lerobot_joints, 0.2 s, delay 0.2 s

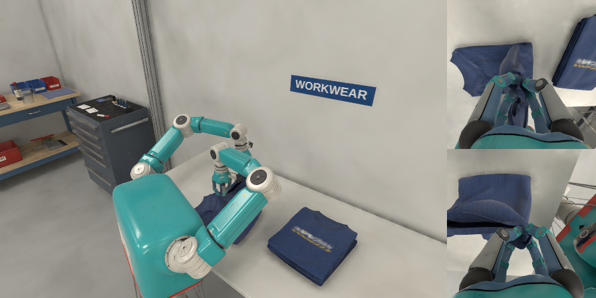R joints 121 30 -77 100 120 -85 -66, 324 28 254, 1 1 -100, -94 34 -1, 2, tips 0 -5 124, 7 0 123, 0 10 124, -13 0 123. L joints 116 49 -91 86 -63 79 39, 508 116 254, 9 -12 -99, 94 -32 13, 6, tips 0 5 123, 11 0 123, 0 -15 120, -6 0 123. Torso joints 375. Base. Camera -146 -833 1014, 43 76 -48, 86 -51 -4
{"right_j1.pos": 121.5, "right_j2.pos": 29.7, "right_j3.pos": -77.3, "right_j4.pos": 99.7, "right_j5.pos": 119.5, "right_j6.pos": -84.8, "right_j7.pos": -65.6, "right_grip.pos": 1, "right_thumb_x.pos": 0.0, "right_thumb_y.pos": -4.9, "right_thumb_z.pos": 123.7, "right_index_x.pos": 7.3, "right_index_y.pos": 0.0, "right_index_z.pos": 122.9, "right_middle_x.pos": 0.0, "right_middle_y.pos": 10.4, "right_middle_z.pos": 124.4, "right_ring_x.pos": -12.9, "right_ring_y.pos": 0.0, "right_ring_z.pos": 122.6, "left_j1.pos": 116.0, "left_j2.pos": 49.0, "left_j3.pos": -91.2, "left_j4.pos": 85.8, "left_j5.pos": -62.6, "left_j6.pos": 79.1, "left_j7.pos": 38.6, "left_grip.pos": 5, "left_thumb_x.pos": 0.0, "left_thumb_y.pos": 5.1, "left_thumb_z.pos": 123.0, "left_index_x.pos": 11.1, "left_index_y.pos": 0.0, "left_index_z.pos": 123.1, "left_middle_x.pos": 0.0, "left_middle_y.pos": -14.6, "left_middle_z.pos": 120.4, "left_ring_x.pos": -5.8, "left_ring_y.pos": 0.0, "left_ring_z.pos": 122.6, "t1.pos": 374.6, "forward.pos": 0.0, "left.pos": 0.0, "turn_left.pos": 0.0}

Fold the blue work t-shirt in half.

{"right_j1.pos": 121.6, "right_j2.pos": 23.2, "right_j3.pos": -79.8, "right_j4.pos": 98.4, "right_j5.pos": 117.9, "right_j6.pos": -80.3, "right_j7.pos": -62.3, "right_grip.pos": 0, "right_thumb_x.pos": 0.0, "right_thumb_y.pos": 19.4, "right_thumb_z.pos": 104.9, "right_index_x.pos": -22.6, "right_index_y.pos": 0.0, "right_index_z.pos": 97.0, "right_middle_x.pos": 0.0, "right_middle_y.pos": -26.1, "right_middle_z.pos": 94.7, "right_ring_x.pos": 18.6, "right_ring_y.pos": 0.0, "right_ring_z.pos": 98.4, "left_j1.pos": 112.9, "left_j2.pos": 55.3, "left_j3.pos": -92.5, "left_j4.pos": 94.6, "left_j5.pos": -64.9, "left_j6.pos": 75.7, "left_j7.pos": 39.4, "left_grip.pos": 0, "left_thumb_x.pos": 0.0, "left_thumb_y.pos": -18.1, "left_thumb_z.pos": 105.6, "left_index_x.pos": -22.0, "left_index_y.pos": 0.0, "left_index_z.pos": 97.1, "left_middle_x.pos": 0.0, "left_middle_y.pos": 11.5, "left_middle_z.pos": 102.7, "left_ring_x.pos": 23.6, "left_ring_y.pos": 0.0, "left_ring_z.pos": 97.2, "t1.pos": 373.6, "forward.pos": 0.0, "left.pos": 0.0, "turn_left.pos": 0.0}
